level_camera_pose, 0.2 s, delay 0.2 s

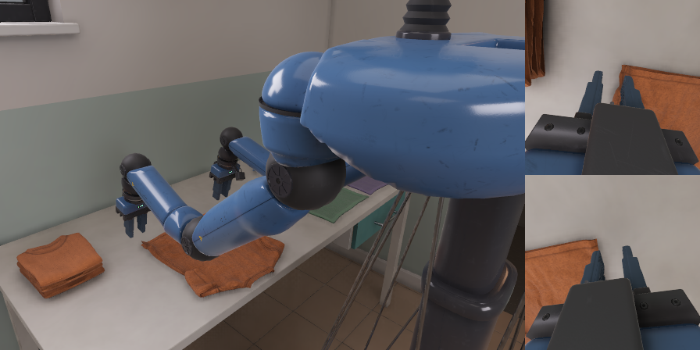R -137 608 1220, -20 97 14, 68 3 74, 29. L -364 609 975, -17 97 18, 68 -2 73, 28. Base. Camera 1484, 1 40 92, 100 -2 0
R466652555480597514568503574029 L409652494483597518568498573028 B500500500

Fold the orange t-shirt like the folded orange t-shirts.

R466641555 L409642494
